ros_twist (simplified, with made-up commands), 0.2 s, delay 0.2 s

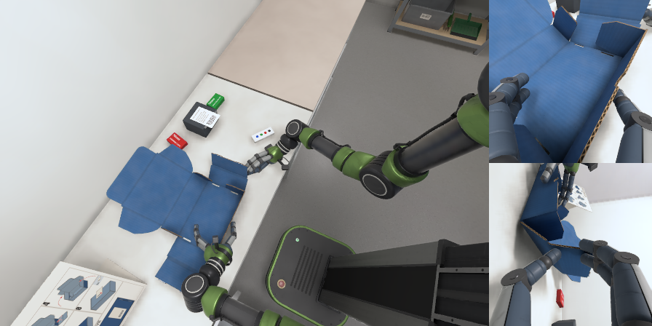R 481 -179 95, 51 86 1, 1 -2 100, 25, tips 0 -22 146, 12 20 147, -12 21 147. L 507 68 62, 55 -64 -53, -81 -55 -17, 114, tips 0 66 146, 12 -65 147, -12 -66 147. Base. Camera 323 132 903, 21 -37 -91, -90 -43 -4

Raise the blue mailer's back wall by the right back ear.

right_twist: {linear: {x: 0.073, y: -0.033, z: 0.077}, angular: {x: -0.45, y: 0.09, z: 0.26}}
right_gripper: {position: 0.026}
right_thumb: {thumb_x: 0.000, thumb_y: 0.000, thumb_z: 0.000}
right_index: {index_x: 0.000, index_y: 0.000, index_z: 0.000}
right_middle: {middle_x: 0.000, middle_y: 0.000, middle_z: 0.000}
left_twist: {linear: {x: -0.017, y: -0.023, z: 0.086}, angular: {x: 0.09, y: -0.29, z: -0.27}}
left_gripper: {position: 0.082}
left_thumb: {thumb_x: 0.000, thumb_y: -0.036, thumb_z: 0.001}
left_index: {index_x: 0.000, index_y: 0.038, index_z: 0.001}
left_middle: {middle_x: 0.000, middle_y: 0.036, middle_z: 0.000}
cmd_vel: {linear: {x: 0.000, y: 0.000}, angular: {z: 0.00}}
